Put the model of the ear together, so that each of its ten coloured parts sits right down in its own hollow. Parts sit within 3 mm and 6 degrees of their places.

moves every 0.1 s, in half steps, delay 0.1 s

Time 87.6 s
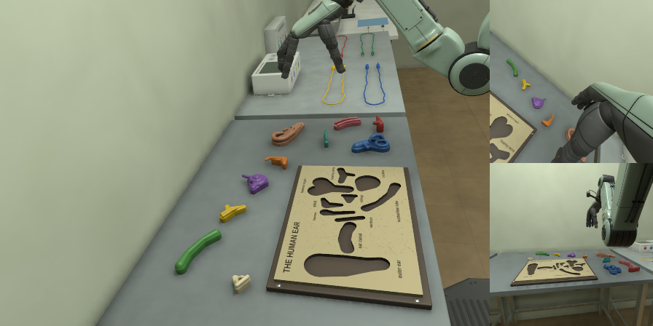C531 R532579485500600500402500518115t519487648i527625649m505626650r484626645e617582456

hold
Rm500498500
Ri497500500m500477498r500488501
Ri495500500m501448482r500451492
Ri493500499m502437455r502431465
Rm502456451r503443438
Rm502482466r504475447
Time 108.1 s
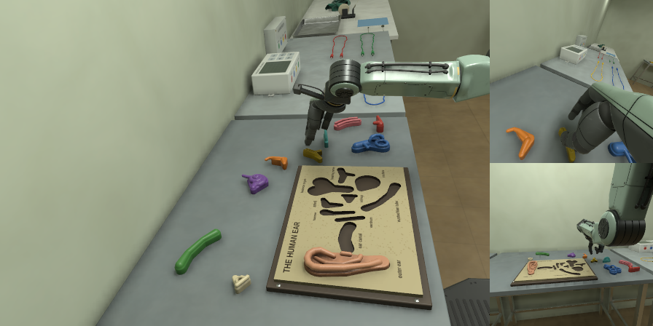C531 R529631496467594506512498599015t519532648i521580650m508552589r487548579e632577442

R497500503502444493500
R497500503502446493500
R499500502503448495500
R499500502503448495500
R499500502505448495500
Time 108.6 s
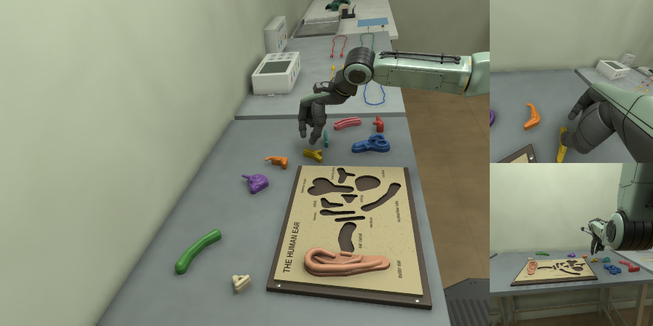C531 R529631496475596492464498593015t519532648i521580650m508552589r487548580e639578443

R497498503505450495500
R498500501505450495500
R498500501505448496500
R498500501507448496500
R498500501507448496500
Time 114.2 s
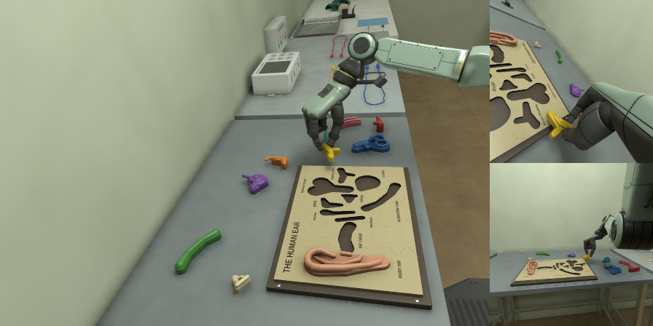C531 R538629476498600497402497479003t520539648i522569650m508554576r486551567e641578444

R525508447498536501500
R516516462498526501500
R509522479498514501500
R504520491498506501500
R501514498
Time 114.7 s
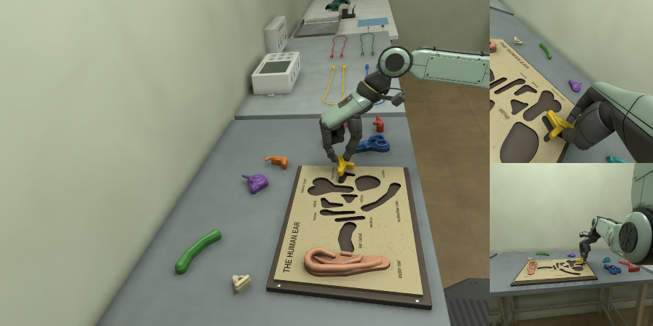C531 R544631463496600497400496509003t520539648i522569650m508554576r486551567e657579436

R500506500
hold
R500500500
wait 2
R500502500502500499500
R502504499504500501500
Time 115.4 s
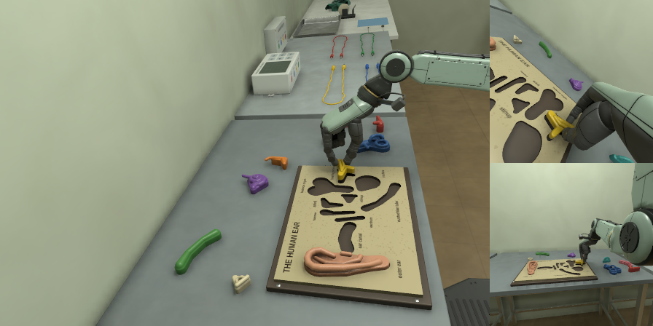C531 R544634463496600496401496510003t520539648i522569650m508554576r486551567e657579435

R501506498504500501500
R499508498
R500510500502500499500
R500510500
R500508500
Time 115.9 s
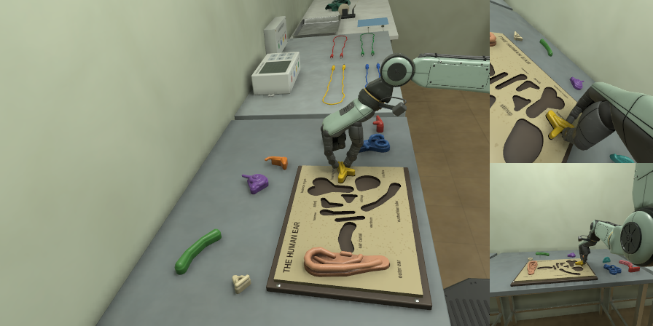C531 R544636463496600499401496510003t520539648i522569650m508554576r486551567e658579435

R500506500
R500506500
R500506500
hold
hold
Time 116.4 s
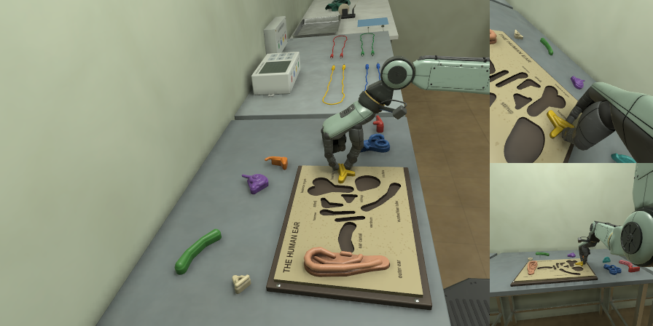C531 R544637463496600500401496510003t520539648i522568650m508554576r486551567e658579435

hold
hold
R500500500t501506498i500495498
R500502500t499500500i500499500
Rt500499500i500501500
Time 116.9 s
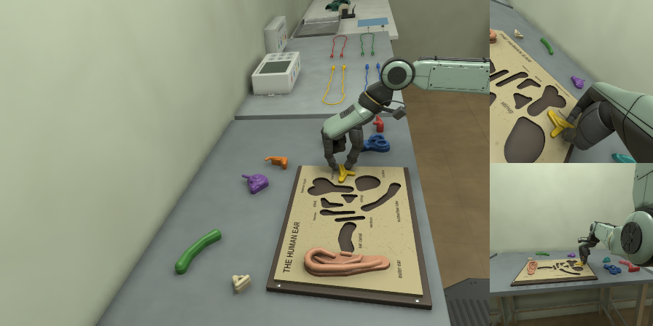C531 R544638463496600500401496510003t520539648i522568650m508554576r486551567e658579435

R500498500
R501488502t500499500i500501500
R502480506500502500500t500501500i500499500
R505472519500510500500t500497500i499504500m500500502r500499502
R511466538500520500500t500494500i499509500m500501505r500498506
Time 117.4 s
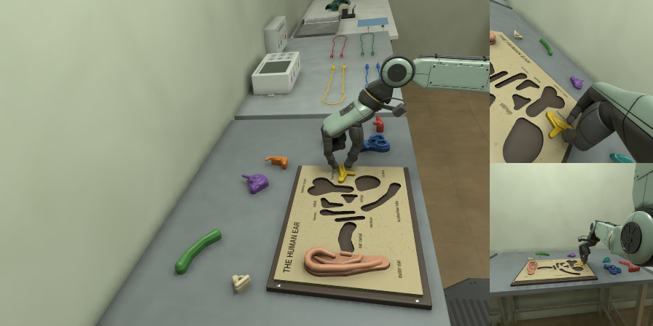C531 R544636463496600500401496510005t519537648i522570650m508554576r486551567e658579435

R521476569500536500500t500490500i498512500m500500506r500499506
R529488594500548500500t500492500i499511500m500498508r500499507
R531496610502556499500t500496500m500499506r500499506
R533500615501560498500m500499505r500499505
R534500619501560498500m500500503
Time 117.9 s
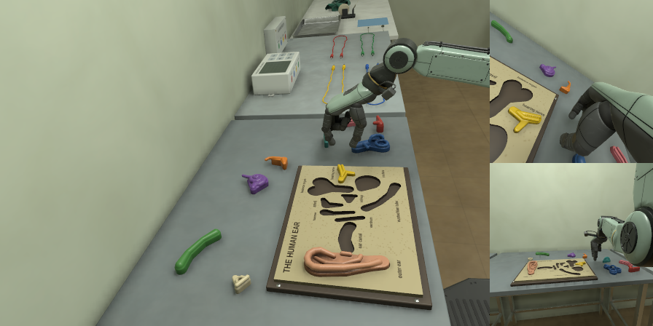C531 R550630484496600501411496545021t519528648i520584650m508553586r487549577e658579434

R534500621502560499500m500500502
R534500621502560499500
R534500619503560497500m500500501
R533500616503560497500
R530500608501556498500
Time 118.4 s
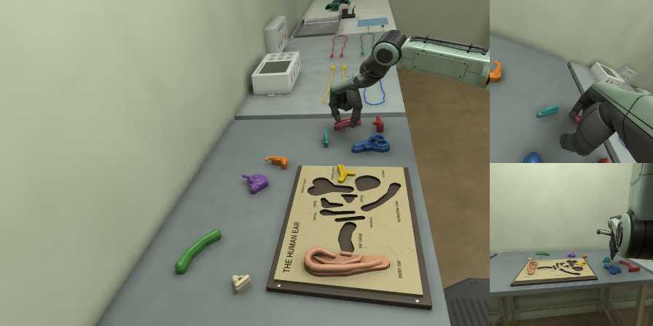C531 R560630517497600502450497586022t519527649i520585650m508552589r487548579e649579440

R525504589501546498500
R518510565503534497500
R511518539504520499500
R505522517502510499500
R502516506
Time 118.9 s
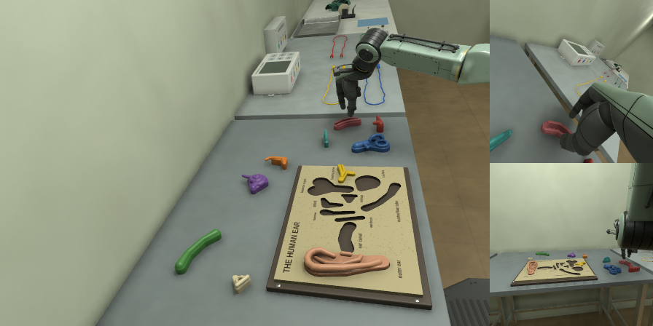C531 R566632537499600503485497599022t519527649i520585650m508552589r487548579e639578449

R501508502
R500504500
R500502500
hold
hold
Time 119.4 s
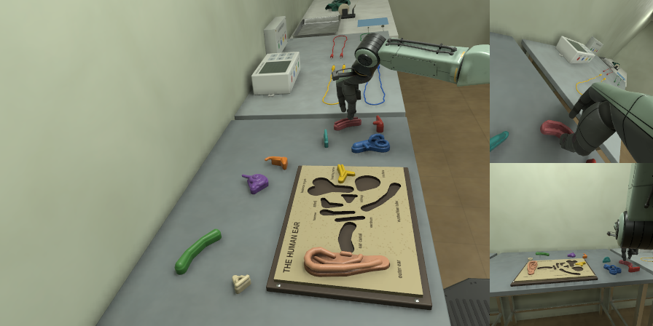C531 R566635539500600503487497599022t519527649i520585650m508552589r487548579e639577450

R500502500
R500506500
R499512498
R499520498
R499524498
R498522501t500501500i499499500
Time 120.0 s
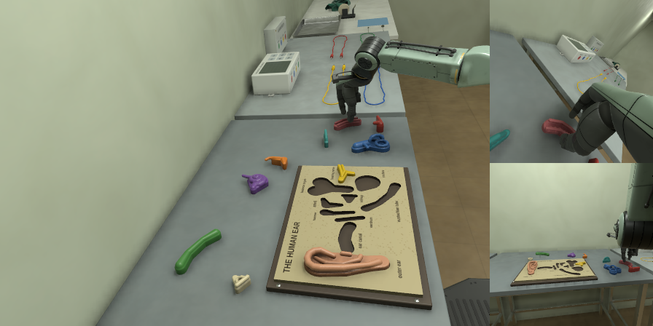C531 R566637539500600503487497599022t519527649i520585650m508552589r487548579e639577450

R498514501t500505500i500495500
R500506500t500508500i500492500
Rt500510500i501490500
Rt500504500i500495500
Rt501503499i501496499m500500499r500500499
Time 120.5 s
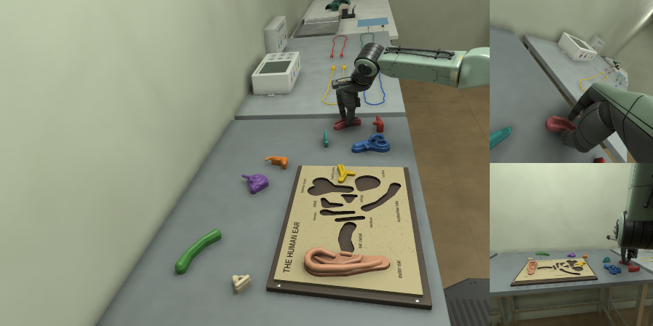C531 R566641539500600503487497599011t519535649i520578650m508552589r487548579e638577450

Rt501506498i501493498m500500496r500500497
Rt501509497i501491497r500500496
Rm500500496
Rt500509498i501491498m500500496r500500497
R499498498m500500496r500500497
